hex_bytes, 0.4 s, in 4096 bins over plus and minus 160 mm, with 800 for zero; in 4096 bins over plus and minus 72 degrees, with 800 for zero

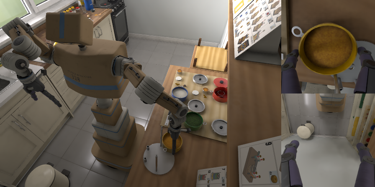R -499 566 490, 0 100 0, 95 0 -32, 126, tips 0 -74 146, 0 74 147. L 127 913 429, -4 100 -4, -3 -4 -100, 126, tips 0 74 146, 0 -74 147. Base. Camera 957, -5 74 67, 100 7 0

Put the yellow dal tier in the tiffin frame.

80080080080080080000080080080080080080080180381380080080020680075E8018008997FF800800800
